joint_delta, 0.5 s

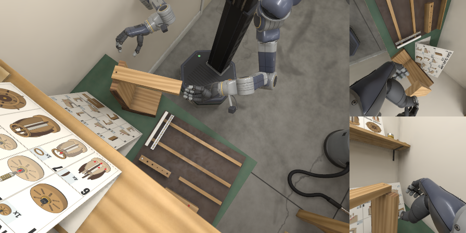R joints 38 52 -71 116 -16 -86 93, 579 -165 1182, 76 14 -63, 56 -64 53, 52, tips 15 13 124, 21 80 125, 4 80 125, -13 81 122, -28 83 109. L joints 56 44 -45 107 77 -79 142, 536 165 1184, 55 -82 15, -20 4 98, 62, tips 15 -8 124, 21 -85 125, 4 -85 125, -13 -86 122, -28 -88 109. Torso joints 655. Base. Camera 819 352 2103, -17 -16 -97, -68 73 0

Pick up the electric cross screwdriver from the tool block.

R684314331475258774734501t500500500i500500500m500500500r500501500 L500500500499500500500501t500500500i500500500m500500500r500500500l501501500 B500500500
